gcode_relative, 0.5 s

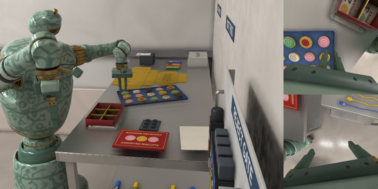R 641 -437 269, 0 1 -100, 71 -70 -1, 110. L 393 297 78, 0 -1 -100, -87 -48 0, 18. Base. Camera 1315 -1042 651, -48 80 -35, 86 50 -3

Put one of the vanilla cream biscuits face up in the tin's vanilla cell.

T2 G91 G1 X-14.8 Y28.8 Z-11.9 A-0.2 B0.0 C20.5 S17.9
